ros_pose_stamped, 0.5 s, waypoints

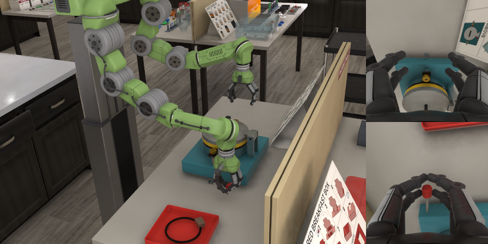R 575 -237 85, 0 1 -100, -100 1 0, 0, tips 18 -6 146, 18 7 146, -18 17 146, -18 -17 146. L 458 269 201, 1 0 -100, 100 0 1, 80, tips 18 48 147, 18 -48 147, -18 -48 147, -18 48 147. Base. Camera 1077 -1464 1092, -42 77 -48, 89 44 -7
right_pose: {position: {x: 0.5753, y: -0.2370, z: 0.0847}, orientation: {x: -0.705, y: 0.709, z: 0.003, w: 0.005}}
right_gripper: {position: 0.0000}
right_thumb: {thumb_x: 0.0185, thumb_y: -0.0056, thumb_z: 0.1462}
right_index: {index_x: 0.0184, index_y: 0.0074, index_z: 0.1463}
right_middle: {middle_x: -0.0184, middle_y: 0.0168, middle_z: 0.1464}
right_ring: {ring_x: -0.0184, ring_y: -0.0172, ring_z: 0.1465}
left_pose: {position: {x: 0.4576, y: 0.2686, z: 0.2010}, orientation: {x: 0.708, y: 0.706, z: 0.002, w: 0.003}}
left_gripper: {position: 0.0800}
left_thumb: {thumb_x: 0.0184, thumb_y: 0.0477, thumb_z: 0.1471}
left_index: {index_x: 0.0184, index_y: -0.0483, index_z: 0.1467}
left_middle: {middle_x: -0.0184, middle_y: -0.0476, middle_z: 0.1467}
left_ring: {ring_x: -0.0184, ring_y: 0.0478, ring_z: 0.1467}
base: {forward: 0.0000, left: 0.0000, turn_left: 0.000}

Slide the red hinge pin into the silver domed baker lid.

right_pose: {position: {x: 0.5790, y: -0.1456, z: 0.1413}, orientation: {x: -0.707, y: 0.705, z: 0.037, w: 0.038}}
right_gripper: {position: 0.0003}
right_thumb: {thumb_x: 0.0185, thumb_y: -0.0033, thumb_z: 0.1452}
right_index: {index_x: 0.0184, index_y: 0.0036, index_z: 0.1451}
right_middle: {middle_x: -0.0184, middle_y: 0.0110, middle_z: 0.1448}
right_ring: {ring_x: -0.0184, ring_y: -0.0119, ring_z: 0.1449}
left_pose: {position: {x: 0.4577, y: 0.2688, z: 0.2010}, orientation: {x: 0.708, y: 0.706, z: 0.002, w: 0.003}}
left_gripper: {position: 0.0801}
left_thumb: {thumb_x: 0.0184, thumb_y: 0.0479, thumb_z: 0.1471}
left_index: {index_x: 0.0184, index_y: -0.0476, index_z: 0.1465}
left_middle: {middle_x: -0.0184, middle_y: -0.0472, middle_z: 0.1465}
left_ring: {ring_x: -0.0184, ring_y: 0.0473, ring_z: 0.1469}
base: {forward: -0.0001, left: 0.0001, turn_left: 0.000}
